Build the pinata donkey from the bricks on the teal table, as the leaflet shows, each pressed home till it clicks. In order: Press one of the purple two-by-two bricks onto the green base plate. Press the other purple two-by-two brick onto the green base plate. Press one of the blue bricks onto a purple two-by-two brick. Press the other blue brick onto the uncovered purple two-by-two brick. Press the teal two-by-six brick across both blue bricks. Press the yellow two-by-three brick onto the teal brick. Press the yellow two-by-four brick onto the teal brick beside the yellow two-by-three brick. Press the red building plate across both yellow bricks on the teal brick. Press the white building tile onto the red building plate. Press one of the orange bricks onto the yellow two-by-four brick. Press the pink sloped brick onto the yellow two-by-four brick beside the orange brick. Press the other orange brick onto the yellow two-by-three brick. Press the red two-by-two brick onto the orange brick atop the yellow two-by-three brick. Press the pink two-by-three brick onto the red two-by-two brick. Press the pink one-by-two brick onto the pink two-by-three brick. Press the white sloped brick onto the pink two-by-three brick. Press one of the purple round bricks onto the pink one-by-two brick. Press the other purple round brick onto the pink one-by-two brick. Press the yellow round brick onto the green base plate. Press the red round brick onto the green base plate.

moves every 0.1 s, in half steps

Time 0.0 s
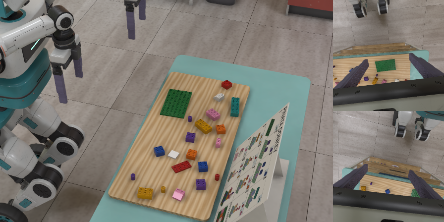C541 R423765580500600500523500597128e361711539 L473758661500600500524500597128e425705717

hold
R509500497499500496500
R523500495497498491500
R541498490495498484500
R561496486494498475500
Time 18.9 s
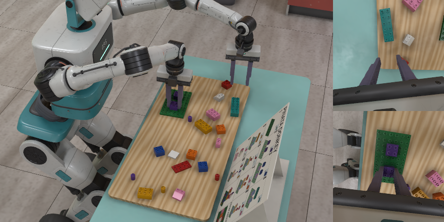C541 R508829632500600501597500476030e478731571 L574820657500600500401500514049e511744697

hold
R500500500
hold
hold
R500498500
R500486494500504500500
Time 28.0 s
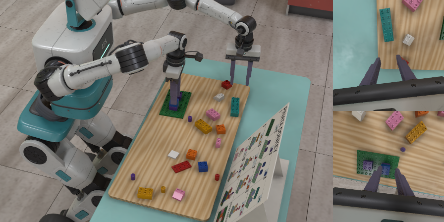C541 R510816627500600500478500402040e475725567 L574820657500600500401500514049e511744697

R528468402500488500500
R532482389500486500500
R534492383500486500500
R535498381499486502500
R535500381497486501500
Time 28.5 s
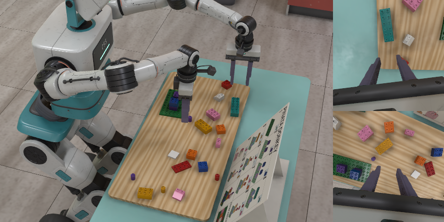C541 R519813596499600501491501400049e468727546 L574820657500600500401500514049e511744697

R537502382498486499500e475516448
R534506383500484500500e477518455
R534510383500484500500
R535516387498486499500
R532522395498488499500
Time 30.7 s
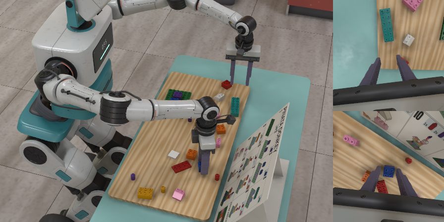C541 R533831553500600500509500400049e464744530 L574820657500600500401500514049e511744697

hold
hold
hold
hold
hold
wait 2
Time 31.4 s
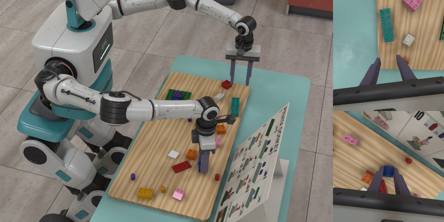C541 R533831553500600500510500401030e464744530 L574820657500600500401500514049e511744697

R502482501 L504494514
R505464510500502500500 L506492527
R514456542500504500500 L507498530
R519460578500508500500e527474545 L505506525
R514468604500510500500e533472555 L504508514
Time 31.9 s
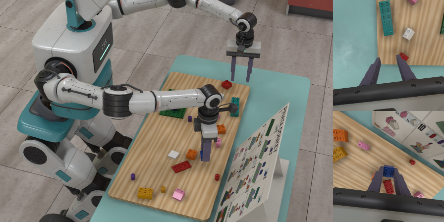C541 R535823562500600500507500400030e467740535 L575820662500600500401500514049e511744701

R504478617500512500500
R494484620500512500500
R487488622500512500500 L500500500
R483488623502512501500
R480490620502512501500
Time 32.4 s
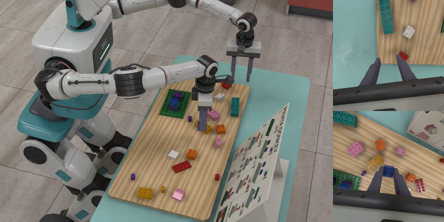C541 R533818595499600500495500400030e474735551 L576820663500600500401500514049e511744701

R476492618501512498500
R472494619501512498500e515484570
R468496618502512501500e513486576
R464496617502512501500
R461500612502512501500
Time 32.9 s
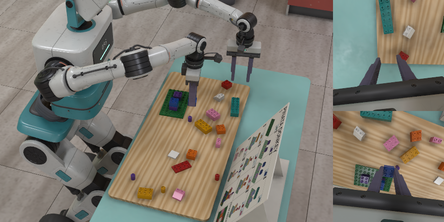C541 R524817627500600500484500401030e478731571 L576820663500600500401500514049e511744701

R458504604500510500500
R456508584500510500500
R458512564502508501500
R469516536502504501500
R482520517
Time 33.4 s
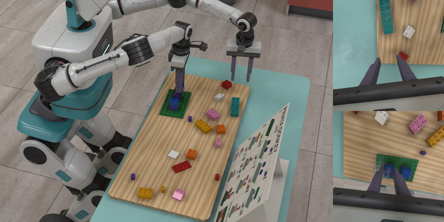C541 R513819647499600500476500403030e478731584 L576820663500600500401500514049e511744701

R490518505
R496512501
R501506498
hold
hold
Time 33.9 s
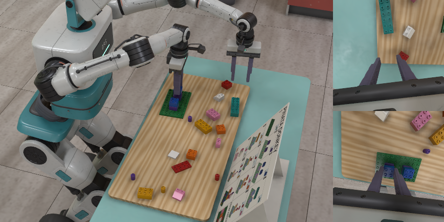C541 R512822648499600500476500403030e479732585 L576820663500600500401500514049e511744701

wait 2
R500504500
R498508499
R498508499
R500506500
R500506500
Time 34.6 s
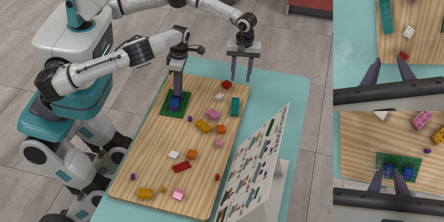C541 R512824648499600500476500403030e479732585 L576820663500600500401500514049e511744701

R500506500
R500506500
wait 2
R499512497
R497518497
R496522494
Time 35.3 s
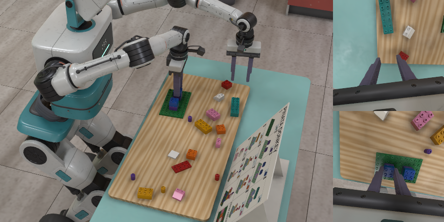C541 R512825648500600501476501403030e479733584 L575820663500600500401500514049e511744701

R496524494
hold
R496524494
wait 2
R497512497
R498502499
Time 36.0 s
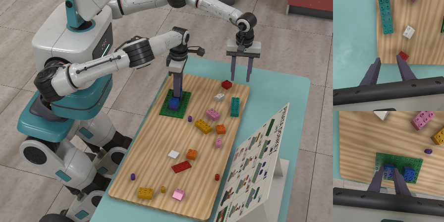C541 R512825648500600501476501403030e479733584 L575820663500600500401500514049e511744701

R498500499
R498500499500500500510
hold
hold
hold
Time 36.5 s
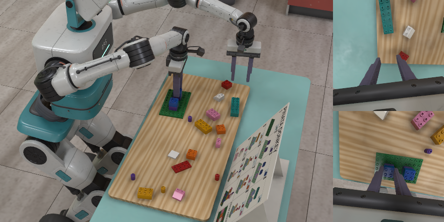C541 R512825648500600501476501403040e479733584 L576820663500600500401500514049e511744701

hold
hold
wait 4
R500496500
R500478500
R500458494 L499500496
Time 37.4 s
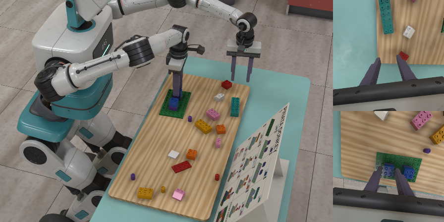C541 R512821648500600501476501403040e479732584 L576820663500600500401500514049e511744701

R493442464 L494498479
R484434432500498500509 L489496456
R477446402 L481500422
R471466383499498502500 L474508399
R470480374499496502500 L473514396
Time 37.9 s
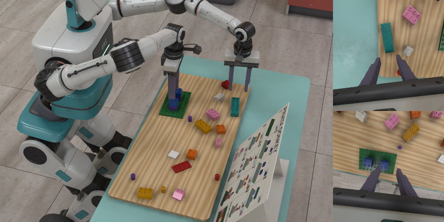C541 R507808624500600501478501402049e472722564 L571821644500600500401500514049e511745691

R470488372e449482393 L477516410
R470492372497496501500 L484518440
R469496370 L492518466
R469500370497498501500 L497514484
R470500372499496502500
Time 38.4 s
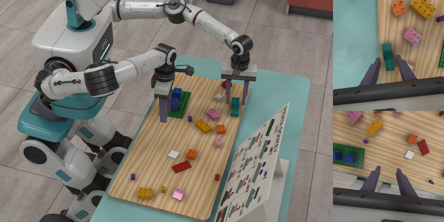C541 R499806589500600501481501402049e455721534 L568825632500600500401500514049e510749680

R468502372 L500502500
R468506372497498501500e415526426
R470508372497496501500e412528435
R470510372497496501500
R471514371e417562444
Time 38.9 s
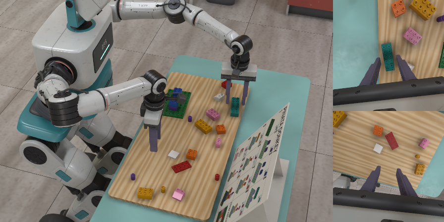C541 R491808555500600501484501401049e432730513 L568825632500600500401500514049e510749680

R471520371498498499500
R471528375497496501500
R473536384497496501500e439558476
R479550409e455554483
R486558439
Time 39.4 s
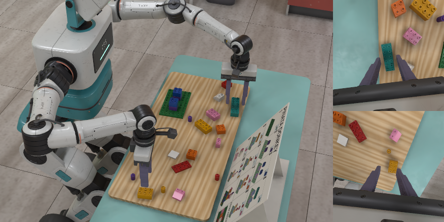C541 R484818526500600501486501401049e413747504 L568825632500600500401500514049e510749680

R494550468
R497536489
R501520496
hold
R500500500
hold
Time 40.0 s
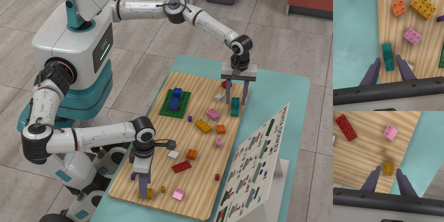C541 R484825523500600500486500401049e412750503 L568825632500600500401500514049e510749680

hold
hold
L500514500
L500526500
L502530501
L500522500
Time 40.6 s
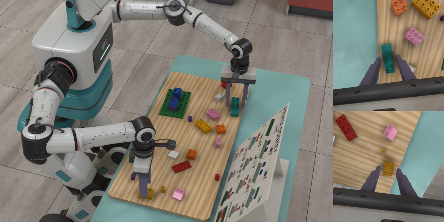C541 R484825523500600500486500401049e412750503 L568829632500600500401500514049e511752680

L500512500
hold
hold
L500500500500500500471
hold
hold
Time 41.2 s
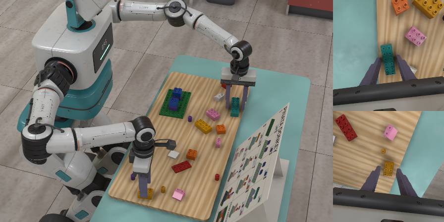C541 R484825523500600500486500401049e412750503 L568831632500600500401500514049e511752680

hold
hold
hold
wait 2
L500482500
L494464500e498470506
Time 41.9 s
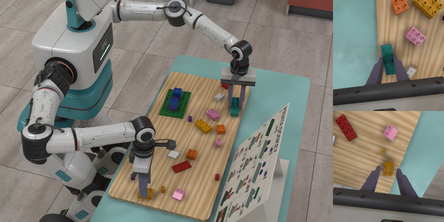C541 R484825523500600500486500401049e412750503 L568830632500600500401500514030e511752680

L469454505e499446535
L438456509500502500500e499432561
L413464514499506502500
L396472514499506502500
L386478515499506502500
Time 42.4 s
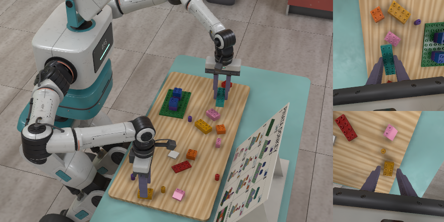C541 R484825523500600500486500401049e412750503 L554820634501600500401501516030e509735695

L381482516501506503500
L381486516501506503500e477456543
L384490515501506504500e476458534
L397494513501506504500
L415496510
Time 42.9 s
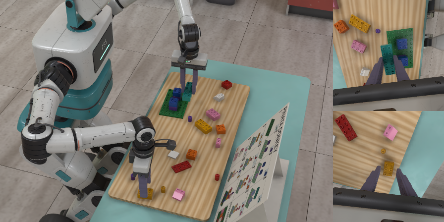C541 R484825523500600500486500401049e412750503 L520816638501600500403501523030e503723707

L436498509499504502500
L458502505
L478506503
L491508501
L500506500
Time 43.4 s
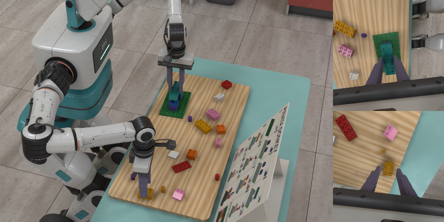C541 R484825523500600500486500401049e412750503 L509817640500600500403500524030e501721709

L501506498
hold
L500502500
hold
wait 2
L500502500
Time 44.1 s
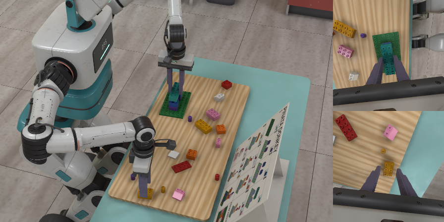C541 R484825523500600500486500401049e412750503 L510818640500600500403500524030e501722709

L502506501
L502508501
L500506500
L498504499
L500504500
L500504500
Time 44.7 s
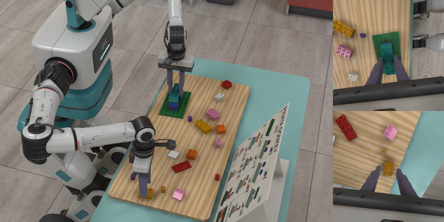C541 R484825523500600500486500401049e412750503 L510819640500600500403500524030e502722709

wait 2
L499514504
L498522506
L498530508
L497536510
L497534510
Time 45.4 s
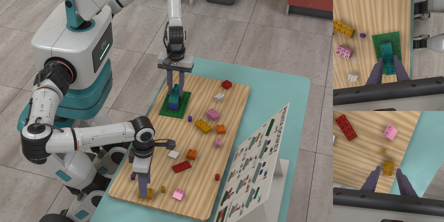C541 R483825523500600500486500401049e412750503 L510820640501600499403501524030e502723709

hold
hold
hold
hold
R502514501 L498516506
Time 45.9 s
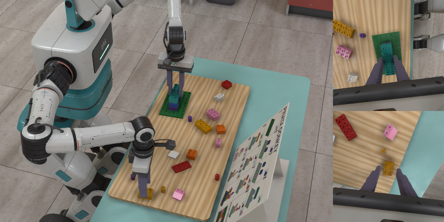C541 R483825523500600500486500401049e412750503 L510820640501600499403501524030e502723709

R502526501e503512499 L499502502
R502528501e501512498 L499500502
R500520500e504510499
R500510500e500502500 L499500502
R500504500 Le498492493
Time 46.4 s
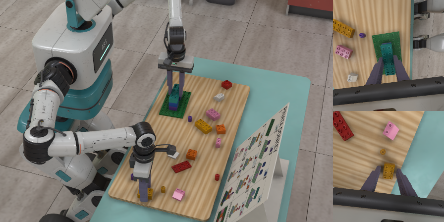C541 R484831523500600500486500401049e412752503 L510820640500600499403500524030e502723709

hold
R500500500500500500471 L500500500502500501510
hold
R500502500
hold
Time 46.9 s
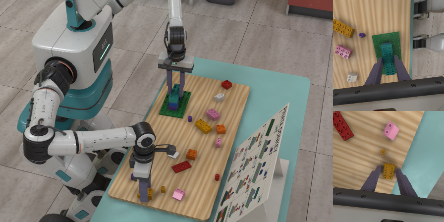C541 R484831523500600500486500401049e412751503 L510820640500600500403500524041e502722708

hold
hold
hold
hold
R501482503500498500500 L504480501500498500500
R503462509500496500500 L516462503500492500500
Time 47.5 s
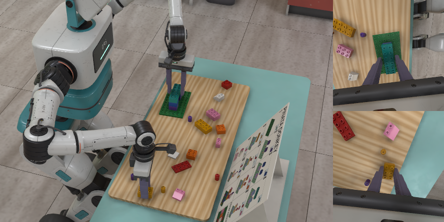C541 R484828524500600500487500401030e412751503 L510817640500600500403500523040e502722709

R512454542500484500500 L552462509501472498500
R519458578500470500500 L590474515500450500509
R526466601500462500500 L616486519500438500500
R527474612502458501500 L622498521500434500500
R527480616502456501500 L622506521501434498500
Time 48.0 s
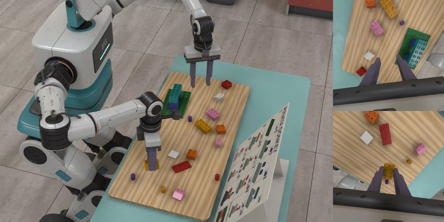C541 R489819548500600500519500402030e425744506 L537812645499600500404499473049e503724709

R528480619502454501500 L617510521501436498500
R528482619502454501500e590464546 L602518517501446498500e521542473
R528484619502456501500 L580528513501456498500
R531484617503456499500 L548532507501474498500
R529486617503456499500 L522530503501490498500
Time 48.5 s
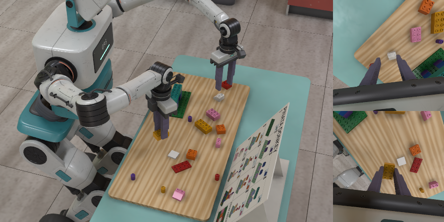C541 R496814577499600499554500416030e449736520 L558818649499600500421499438049e508734702

R528486619502456501500 L506520500
R528488619500456500500e576482584
R529488617501454498500 L500500500499500497500
R529488617503454499500
R528492614502456501500 L500500500500500500500
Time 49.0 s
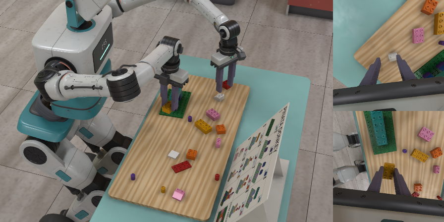C541 R504811613499600499587501450030e470733544 L558820649500600500422500437049e508735702

R528494608503460499500
R524496594501466498500
R519498576501472498500
R513506551503480499500
R509510530503488499500
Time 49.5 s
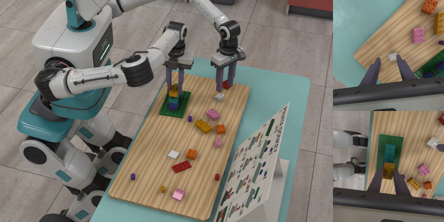C541 R509811633499600500597501475030e479736564 L558820649500600500422500437049e508735702

R504510514
R501508504
R501506498500500500500
R501504498
hold
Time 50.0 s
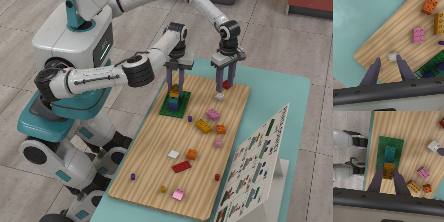C541 R509812634500600500597500476030e479737566 L558820649500600500422500437049e508735702

hold
hold
R497502501
R493504502
R494506500
R498506499
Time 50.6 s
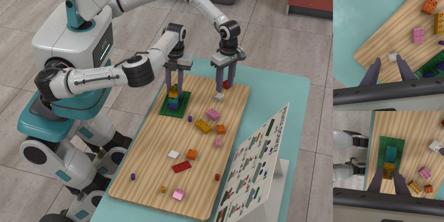C541 R508813635500600500597500476030e479737566 L558820649500600500422500437049e508735702

hold
R500504500
R500506500
R500506500
hold
R500506500
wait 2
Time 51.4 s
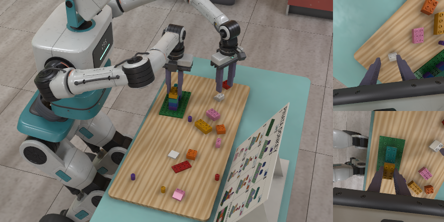C541 R508814635500600500597500476030e480738566 L558820649500600500422500437049e508735702

R499514497
R497522497
R496528494e501504498
R494530494
R494532494
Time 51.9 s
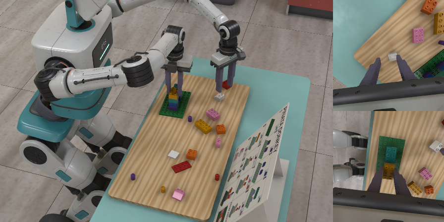C541 R508815635501600501597499476031e479737565 L558820649500600500422500437049e509735702

hold
hold
R497516497
R498504499
R498500499
R498500499497500501510
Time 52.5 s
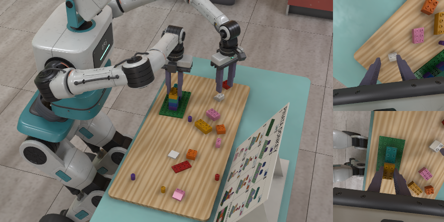C541 R508815635500600501597500476030e479737565 L558820649500600500422500437049e508735702

hold
hold
hold
hold
hold
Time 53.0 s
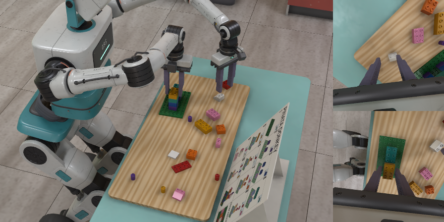C541 R508815635500600500597500476040e479737566 L558820649500600500422500437049e508735702

hold
hold
R500496500
R501480498
R501464492500498500500
R502458461500488500500
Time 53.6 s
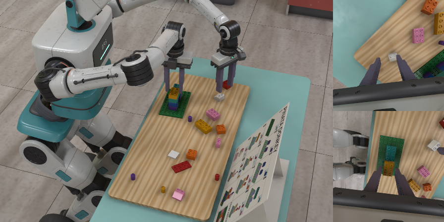C541 R508810633500600500598500478040e479735565 L558820649500600500422500437049e508735702

R506462424500480500531
R509476396502474501500
R507492382499470502500 L499500497
R506504378499468502500 L493498483
R507510376499468502500 L484496465
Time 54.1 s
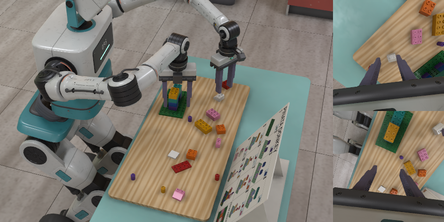C541 R510806603500600501600500505071e470736542 L557820646500600500422500437049e509735701

R507514376500468500500e450518421 L471498440
R508518379498468499500e449516431 L460502417
R508520379498468499500 L452506402
R508526380499468502500 L450508395
R508534387499470502500 L448508395
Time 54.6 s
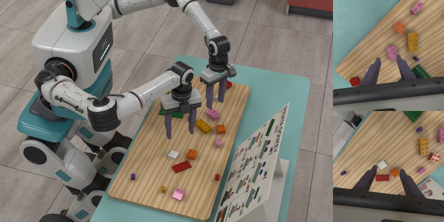C541 R513812570500600501594500534071e457743523 L546821622500600500422500437049e508735686

R506540397498472499500 L451508400
R505548422498478499500 L460510415
R504554449498486499500 L467512433
R502546475 L479514455
R501534492 L487514475
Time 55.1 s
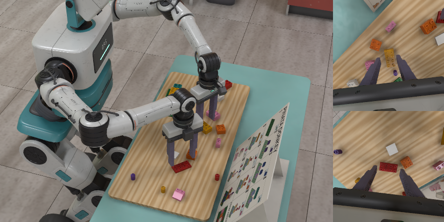C541 R514824554500600500588500547071e450751516 L537824603500600500422500437049e505739669

R500518500 L495510490
R502506501500500500500e503494503 L501506498
L502502501e499496497
R500498500 Le497492497
hold
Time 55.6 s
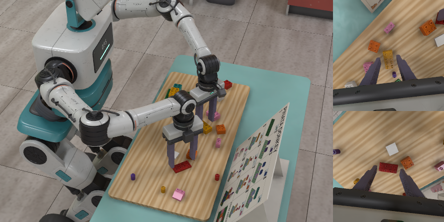C541 R514826554500600500588500547071e450750516 L537825602500600500422500437049e504739668

hold
hold
L500514500
L500528500
L500530500
L500522500
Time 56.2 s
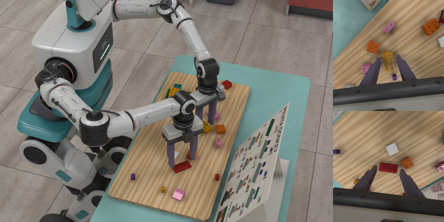C541 R514826554500600500588500547071e450750516 L537829603500600500422500437049e504741667

L500512500
L500504500
hold
L500500500500500500471
hold
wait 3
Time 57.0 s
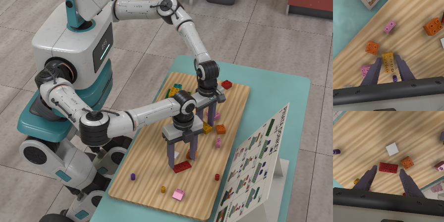C541 R514826554500600500588500547071e450750516 L537831603500600500422500437035e505742667

hold
hold
hold
L500480500
L497456503500502500500
L489432520500512500500
